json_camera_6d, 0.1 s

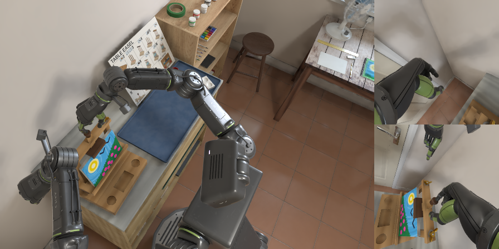R -337 13 1003, -17 54 83, -81 40 -43, 21, tips 15 21 124, 14 72 124, 6 44 74, -10 41 66, -22 39 59. L -466 199 886, -22 37 90, 81 -45 38, 15, tips 15 -26 125, 15 -68 126, 6 -44 74, -10 -41 66, -21 -39 60. Base. Camera 1276, 10 -53 -84
{"right": {"position": [-0.337, 0.013, 1.003], "rotation": [0.557, 0.745, -0.368, -0.812, 0.396, -0.428], "gripper": 0.021, "thumb": [0.015, 0.021, 0.124], "index": [0.014, 0.072, 0.124], "middle": [0.006, 0.044, 0.074], "ring": [-0.010, 0.041, 0.066], "little": [-0.022, 0.039, 0.059]}, "left": {"position": [-0.466, 0.199, 0.886], "rotation": [-0.543, -0.815, 0.200, 0.809, -0.446, 0.382], "gripper": 0.015, "thumb": [0.015, -0.026, 0.125], "index": [0.015, -0.068, 0.126], "middle": [0.006, -0.044, 0.074], "ring": [-0.010, -0.041, 0.066], "little": [-0.021, -0.039, 0.060]}, "base": [0.000, 0.000, 0.000]}

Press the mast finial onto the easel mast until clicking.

{"right": {"position": [-0.341, 0.012, 1.005], "rotation": [0.558, 0.742, -0.373, -0.814, 0.403, -0.418], "gripper": 0.024, "thumb": [0.015, 0.020, 0.124], "index": [0.015, 0.074, 0.126], "middle": [0.006, 0.043, 0.074], "ring": [-0.010, 0.040, 0.065], "little": [-0.022, 0.040, 0.059]}, "left": {"position": [-0.470, 0.198, 0.888], "rotation": [-0.544, -0.815, 0.201, 0.810, -0.447, 0.381], "gripper": 0.015, "thumb": [0.015, -0.026, 0.125], "index": [0.015, -0.068, 0.126], "middle": [0.006, -0.044, 0.074], "ring": [-0.010, -0.041, 0.066], "little": [-0.021, -0.039, 0.060]}, "base": [0.000, 0.000, 0.000]}
